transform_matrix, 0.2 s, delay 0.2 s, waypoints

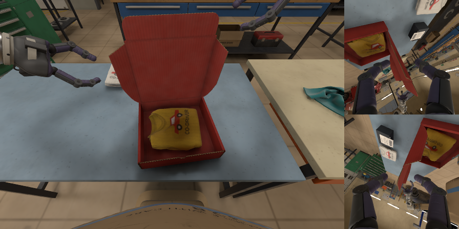R 511 -179 379, 19 69 -69, -92 -11 -37, 60, tips 0 -40 146, 0 37 147. L 441 229 266, 50 -62 -60, 86 27 43, 56, tips 0 38 146, 0 -34 147. Base. Head 0 52. Camera 104 1 485, 61 0 -79, 0 -100 0
right matrix: 0.332 -0.923 0.193 0.511 -0.713 -0.111 0.693 -0.179 -0.618 -0.368 -0.695 0.379; gripper: 0.060; thumb: 0.000 -0.040 0.146; index: 0.000 0.037 0.147
left matrix: 0.103 0.861 0.498 0.441 0.733 0.272 -0.623 0.229 -0.672 0.430 -0.603 0.266; gripper: 0.056; thumb: 0.000 0.038 0.146; index: 0.000 -0.034 0.147
base: 0.000 0.000 0.000
head: -0.001 0.907

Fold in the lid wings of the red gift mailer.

right matrix: 0.271 -0.954 0.124 0.513 -0.724 -0.117 0.680 -0.161 -0.634 -0.275 -0.723 0.383; gripper: 0.051; thumb: 0.000 -0.035 0.146; index: 0.000 0.032 0.147
left matrix: 0.010 0.870 0.492 0.439 0.719 0.336 -0.609 0.224 -0.695 0.360 -0.622 0.274; gripper: 0.042; thumb: 0.000 0.030 0.145; index: 0.000 -0.022 0.145
